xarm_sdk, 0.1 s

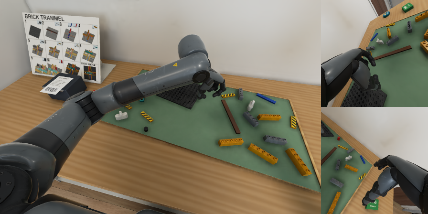R 483 -402 211, 0 0 -100, 100 0 0, 96, tips 17 -13 122, 29 106 123, 6 107 125, -18 107 121. L 568 -65 78, -1 1 -100, -61 79 1, 15, tips 17 -25 108, 26 -68 109, 6 -43 75, -13 -41 67. Base. Camera 128 19 455, 66 16 -73, 24 -97 0
right.set_servo_cartesian([482.6, -402.4, 211.1, -180.0, 0.0, 90.0])
right.set_gripper_position(850)
right.move_thumb(16.9, -12.7, 121.9)
right.move_index(29.1, 106.0, 123.5)
right.move_middle(5.6, 107.0, 124.6)
right.move_ring(-18.0, 106.8, 121.1)
left.set_servo_cartesian([567.5, -65.3, 77.8, 179.3, 0.0, -142.5])
left.set_gripper_position(129)
left.move_thumb(17.4, -24.5, 107.6)
left.move_index(25.9, -67.9, 109.0)
left.move_middle(5.6, -43.4, 75.0)
left.move_ring(-13.1, -40.6, 66.6)
base.move(0.0, 0.0, 0.0)

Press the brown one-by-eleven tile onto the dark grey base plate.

right.set_servo_cartesian([482.5, -402.1, 211.3, -180.0, 0.0, 90.0])
right.move_thumb(16.8, -12.7, 121.9)
left.set_servo_cartesian([576.8, -122.0, 65.6, 179.9, 0.3, -149.5])
left.set_gripper_position(128)
left.move_thumb(17.3, -24.7, 107.6)
left.move_index(26.0, -68.0, 109.1)
left.move_middle(5.6, -43.3, 75.0)
left.move_ring(-13.0, -40.6, 66.5)
